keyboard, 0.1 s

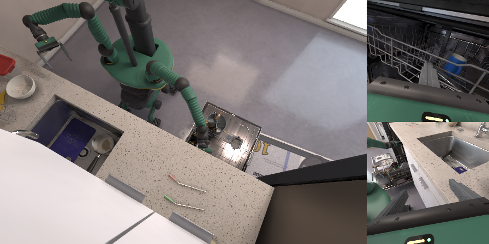R -728 1006 741, 51 52 -69, -74 -16 -66, 110. L 137 1240 130, -1 15 -99, -100 0 1, 0. Base. Camera 2000, 1 94 34, 100 -1 0

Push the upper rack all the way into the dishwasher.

L> a2 s3
